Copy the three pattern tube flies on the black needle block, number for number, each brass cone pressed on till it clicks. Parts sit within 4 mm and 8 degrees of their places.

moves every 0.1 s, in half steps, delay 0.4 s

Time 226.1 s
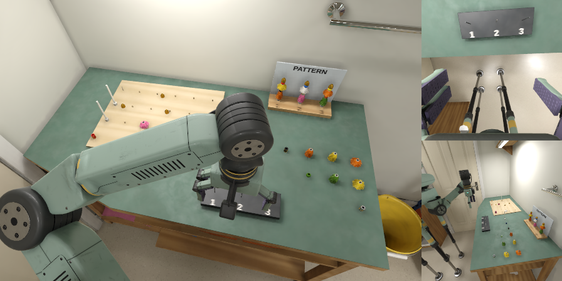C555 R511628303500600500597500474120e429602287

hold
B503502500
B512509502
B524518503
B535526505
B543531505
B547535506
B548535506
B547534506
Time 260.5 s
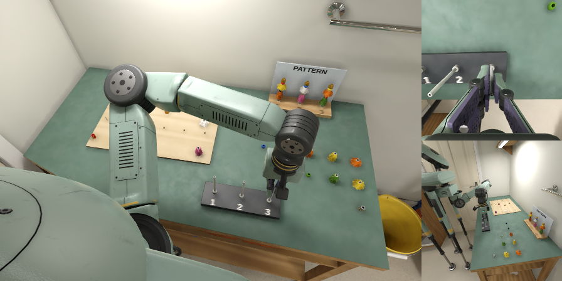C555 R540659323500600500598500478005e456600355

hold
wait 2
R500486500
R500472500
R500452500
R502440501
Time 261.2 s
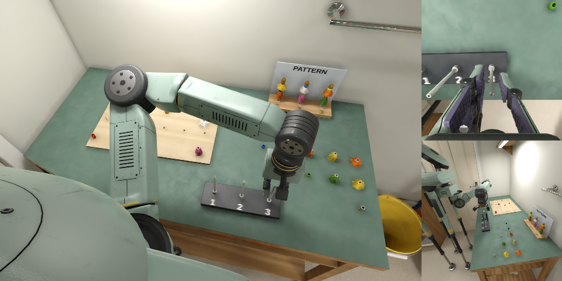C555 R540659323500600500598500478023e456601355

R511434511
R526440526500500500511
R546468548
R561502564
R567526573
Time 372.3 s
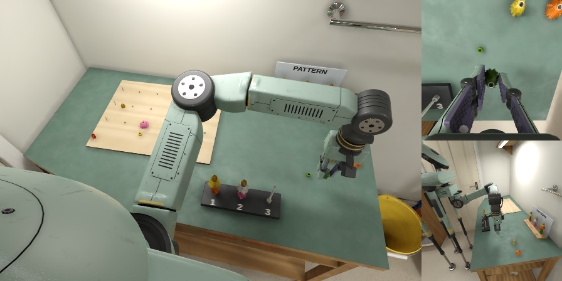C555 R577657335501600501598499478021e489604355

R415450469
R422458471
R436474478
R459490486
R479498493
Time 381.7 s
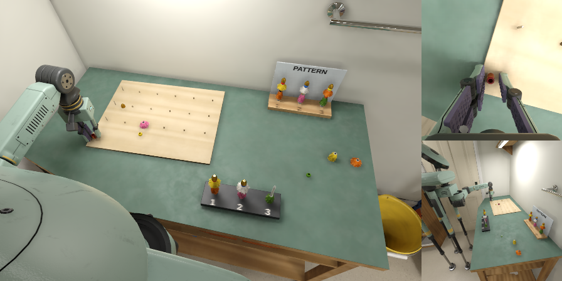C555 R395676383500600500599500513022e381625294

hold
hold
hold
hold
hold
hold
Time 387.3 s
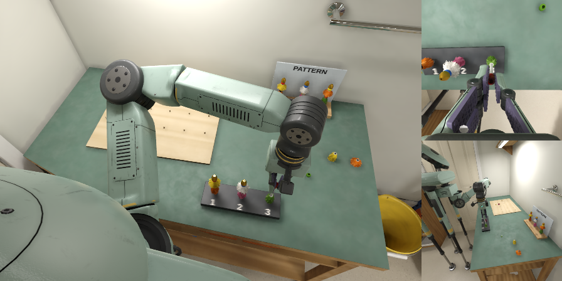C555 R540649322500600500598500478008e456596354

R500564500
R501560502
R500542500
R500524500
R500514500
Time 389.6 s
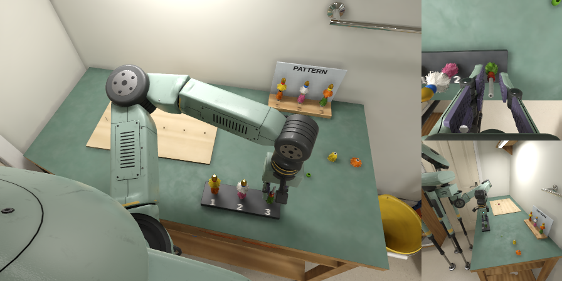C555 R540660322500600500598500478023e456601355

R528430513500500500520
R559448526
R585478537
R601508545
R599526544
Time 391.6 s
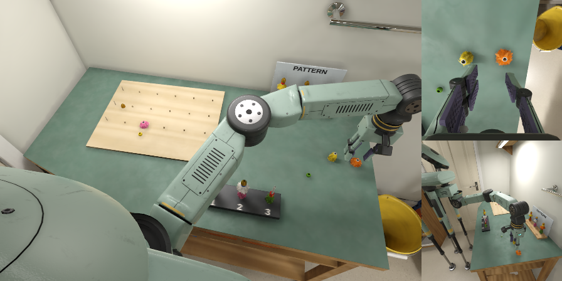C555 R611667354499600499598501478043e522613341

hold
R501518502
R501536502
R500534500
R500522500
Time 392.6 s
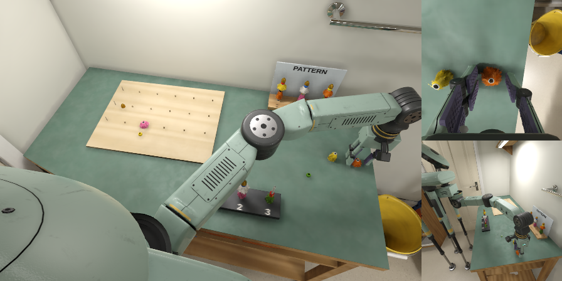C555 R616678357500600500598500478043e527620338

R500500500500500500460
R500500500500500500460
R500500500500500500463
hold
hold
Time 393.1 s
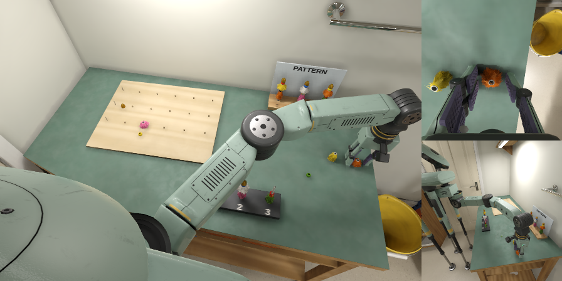C555 R616679357500600500598500478043e527620338

hold
hold
R500488500
R498474499
R483452492
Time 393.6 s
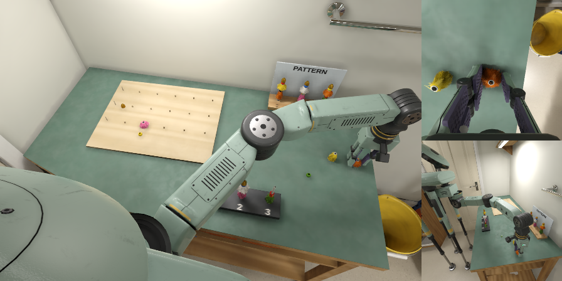C555 R616679357500600500598500478030e527620338

R464436483
R441432474
R425438468
R413442461
R410448460e415454531
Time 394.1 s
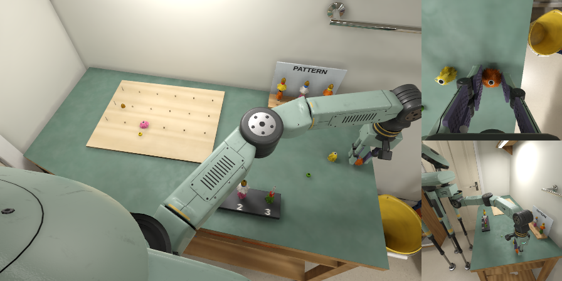C555 R615675356500600500598500478030e526617339

R410454458
R410456458
R406458459
R406458459
R406458459
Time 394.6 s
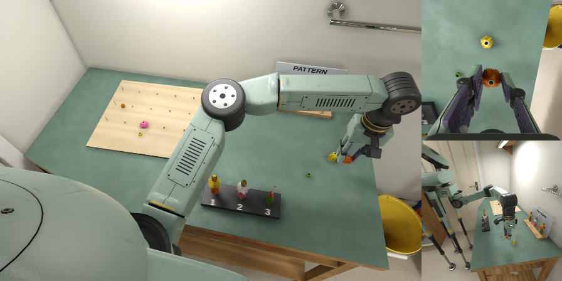C555 R595657347501600501598499478030e504605349

R408460458
R408462457e427492505
R406462457e432510508
R408466458e433508506
R413472461
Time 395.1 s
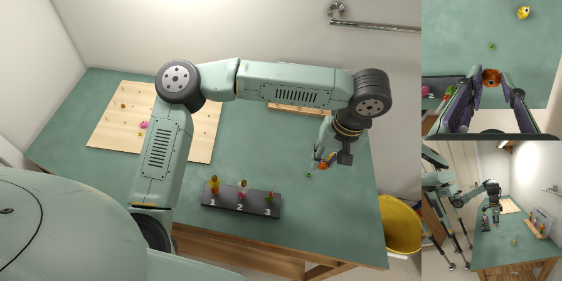C555 R570646336501600501598499478030e482596353

R434484470
R456496481
R479502491
hold
hold
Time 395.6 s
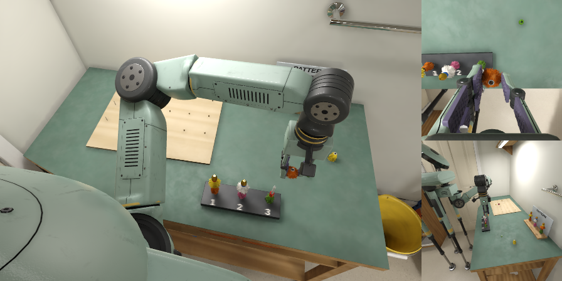C555 R546637325501600501598499478030e462595354

hold
R500522500
R500544500
R500550500
R500542500
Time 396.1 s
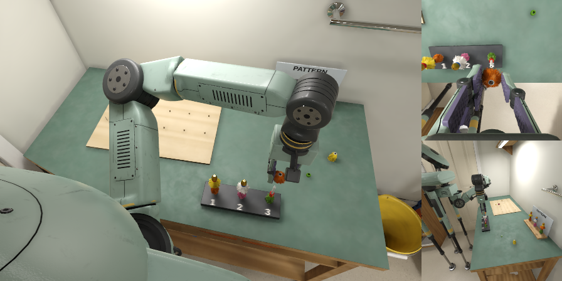C555 R540636322500600500598500478030e458595353

R500532500
R500524500
R500516500
R500512500
R500508500
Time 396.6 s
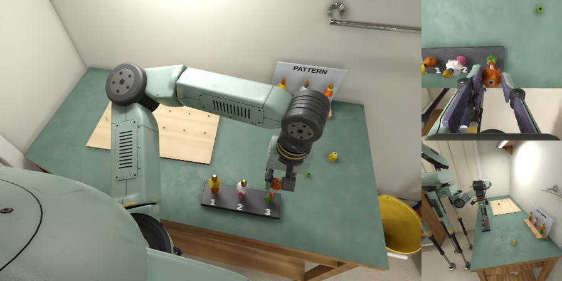C555 R540646322500600500598500478030e457599355

hold
hold
hold
R500522500
R500542500
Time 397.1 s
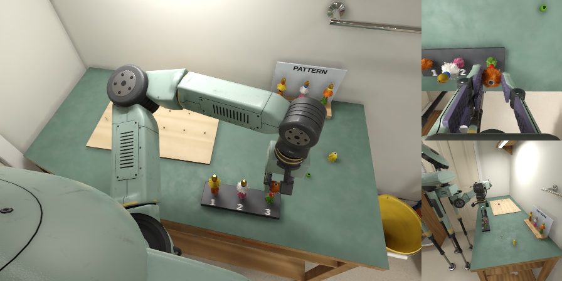C555 R540650322500600500598500478030e457601356

R500542500
R500528500
R500516500
R500508500
R500504500
hold
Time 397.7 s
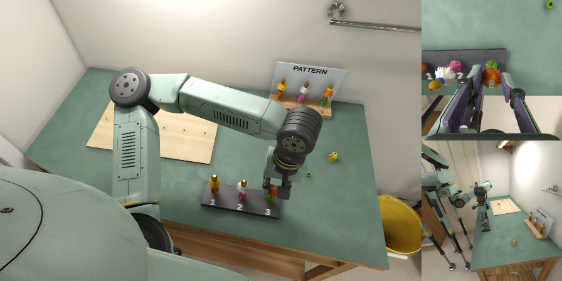C555 R540657322500600500598500478030e457604357

hold
R500502500500500500515
R500502500500500500514
hold
hold
hold
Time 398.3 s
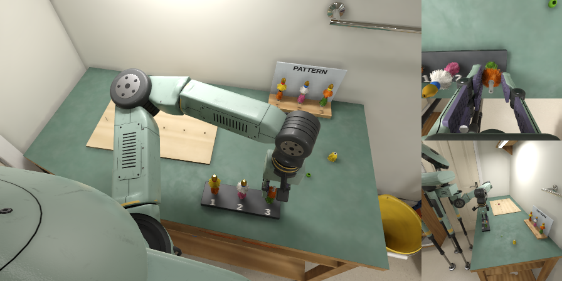C555 R540659322500600500598500478030e457605357

hold
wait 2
R500486500
R500472500
R500454500
R495442503500500500482
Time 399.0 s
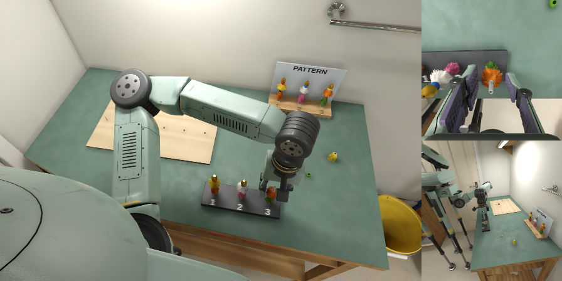C555 R540659322500600500598500478044e457605357

R477440514
R452448529500498500500
R429470544500496500500
R415490552501496502500
R405504557501496502500e389514466
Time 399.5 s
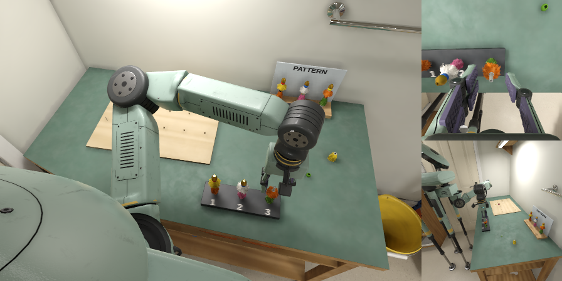C555 R540652322500600500598500478044e457601356

R405512557501496502500e386504452
R404516557500496500500e389500441
R405518557501496502500e398500438
R409518556501496502500e414508440
R408520558501496502500e420502433
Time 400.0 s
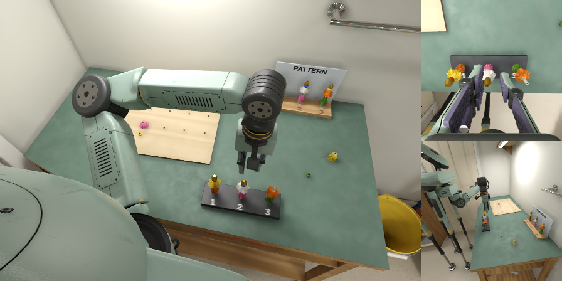C555 R524643332500600500598500480026e435604351

R409520555500496500500e431508436
R405520557501494502500e438514440
R405520557501494502500e446502438
R408520558e455500442
R409518556501496502500e463516454
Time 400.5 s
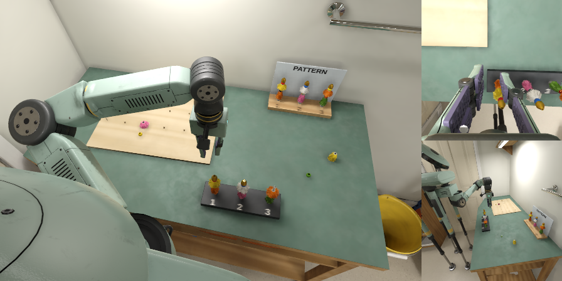C555 R496648349501600500599499484026e408605334

R409520556500496500500e467530463
R409522555500496500500e472524466
R411524555501496502500e479494462
R411530555502496501500e485490467
R413534554502496501500
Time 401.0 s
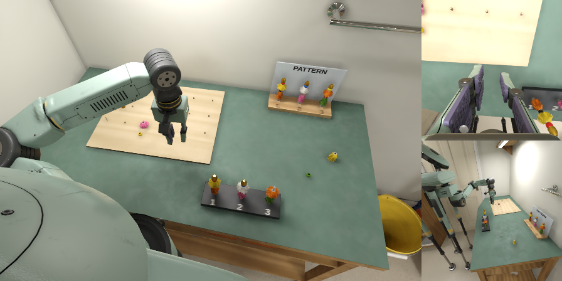C555 R471653364500600500599500489026e394608318

R418546551501494502500
R430554546
R456550530502496501500
R479540516
R495522505
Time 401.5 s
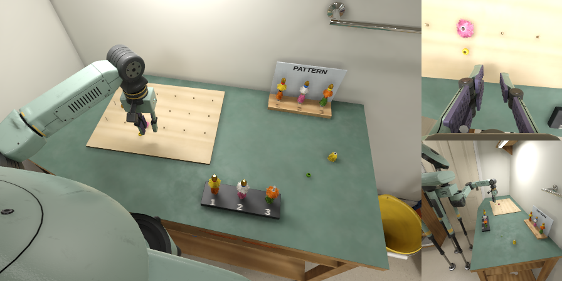C555 R446660379501600500600499492026e389611310

R501508502
hold
hold
R500514500
R500526500
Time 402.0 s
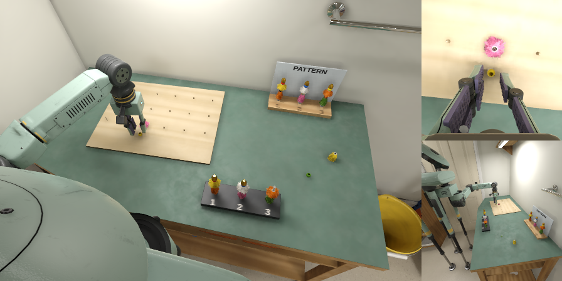C555 R435671385500600500600500495026e387618309

R500526500
R500516500
R500508500
R500504500
hold
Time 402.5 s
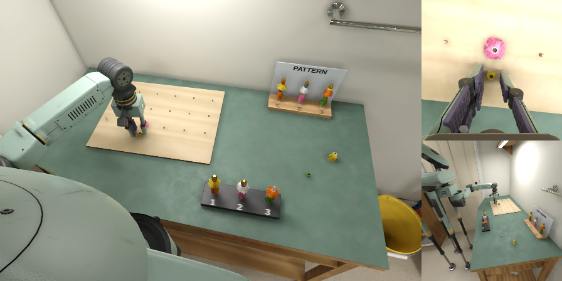C555 R435675385500600500600500495026e387619309

R500502500500500500474
R500500500
hold
hold
hold
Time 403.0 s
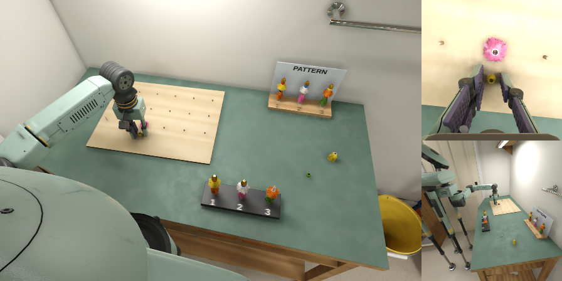C555 R435677385500600500600500495026e387620309

hold
hold
hold
hold
hold
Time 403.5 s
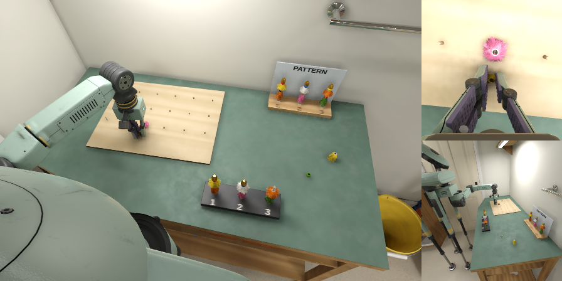C555 R435677385500600500600500495012e387620309

R500490500
R503474497
R520454488
R539442477500502500500
R560444463500504500500
R576452453
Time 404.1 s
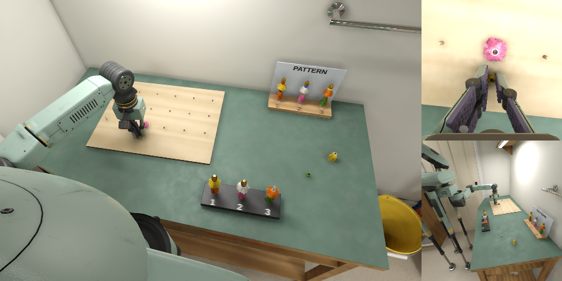C555 R435676386500600500600500495011e387620309

R583462449498504499500
R589470445498504499500
R591474444498504499500
R593476444499504498500
R589478447499504498500
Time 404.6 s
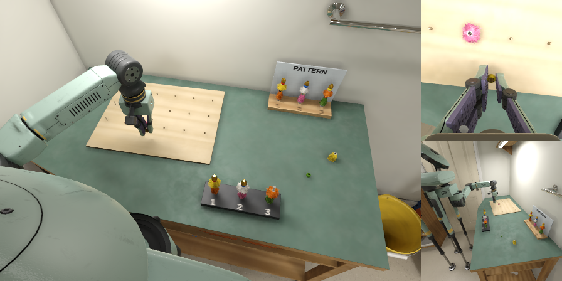C555 R447663378500600501600501493011e388612310

R591480445498506501500e537466538
R593478444e542462540
R593478444499504498500e546464541
R591480446499504498500e552472546
R591480446498504499500e556496562
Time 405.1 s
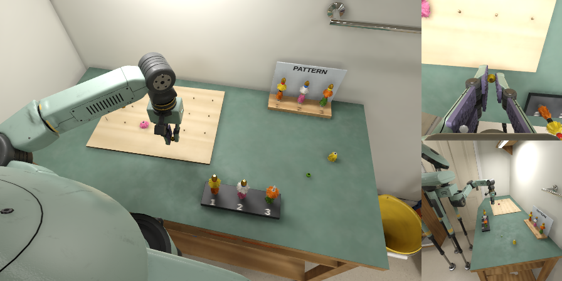C555 R469656365500600501600500490011e394605317

R593478446498504499500e567496565
R589480447499504498500e575496563
R589480445499504498500e583500563
R591482444499506498500e591490554
R591482446e601496553
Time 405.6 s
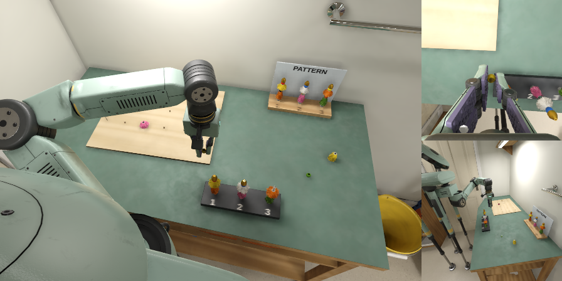C555 R493651350499600501599501486011e408597330

R591482444500504500500e605492544
R589486445499504498500e608500539
R582492451499504498500e604506532
R562500462499504498500e578504520
R541508476
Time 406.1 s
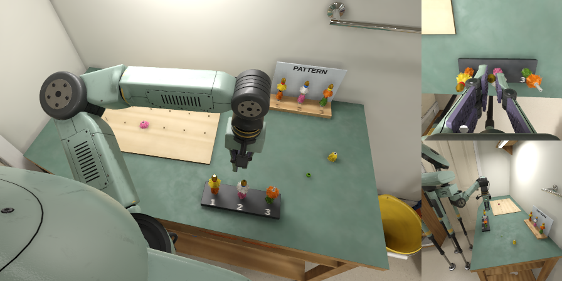C555 R520644334500600501598500482011e432595346

R520506488
hold
hold
hold
hold
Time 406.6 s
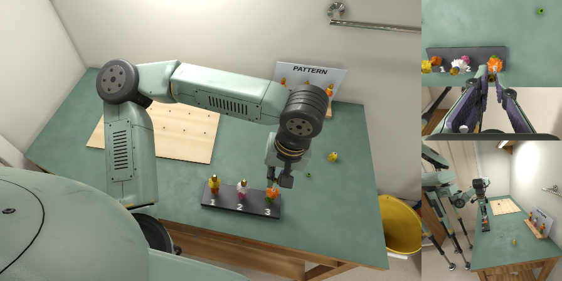C555 R539643323499600501598501478011e455594353

R500510500
R500520500
R500522500
R500518500
R498514501
